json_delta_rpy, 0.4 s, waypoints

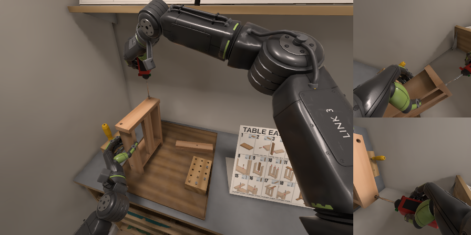R 680 -15 459, 66 -29 -70, 33 94 -7, 35, tips 13 19 125, 21 69 125, 4 69 124, -12 69 121, -27 68 109. L 517 82 226, 80 -59 1, -59 -80 -1, 53, tips 14 -12 124, 21 -80 125, 4 -81 125, -13 -81 122, -27 -76 109. Base. Head -13 38. Camera 106 -19 637, 77 -17 -61, -22 -98 0

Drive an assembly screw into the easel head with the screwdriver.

{"right": {"position": {"x": 1.6, "y": -0.9, "z": -9.8}, "rotation": {"roll": 0.3, "pitch": 0.6, "yaw": -1.3}, "grip": 0.22, "thumb": {"thumb_x": 16.9, "thumb_y": 61.2, "thumb_z": -38.1}, "index": {"index_x": -1.6, "index_y": -30.3, "index_z": -11.9}, "middle": {"middle_x": 0.7, "middle_y": -14.9, "middle_z": -5.0}, "ring": {"ring_x": 0.2, "ring_y": -5.8, "ring_z": -1.8}, "little": {"little_x": 0.2, "little_y": -1.7, "little_z": -0.7}}, "left": {"position": {"x": -0.2, "y": 0.5, "z": -0.3}, "rotation": {"roll": 0.1, "pitch": -0.1, "yaw": -0.1}, "grip": 0.40, "thumb": {"thumb_x": 3.0, "thumb_y": -52.9, "thumb_z": -20.0}, "index": {"index_x": -0.7, "index_y": 31.0, "index_z": -8.8}, "middle": {"middle_x": 0.3, "middle_y": 16.9, "middle_z": -4.2}, "ring": {"ring_x": -0.2, "ring_y": 8.1, "ring_z": -1.0}, "little": {"little_x": -0.1, "little_y": -0.3, "little_z": 0.0}}, "base": {"forward": 0.0, "left": 0.2, "turn_left": 0.0}}
